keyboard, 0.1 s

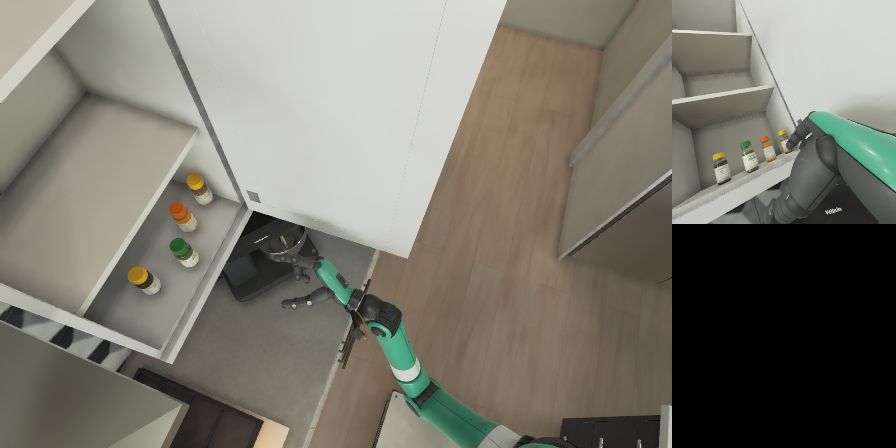R -143 1017 329, -97 23 1, -13 -58 80, 68, tips 21 -2 153, 22 118 155, 9 54 93. Camera 2420, -1 90 43, 100 1 0

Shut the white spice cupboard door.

> d18 f15 s1 i3 q1 x1
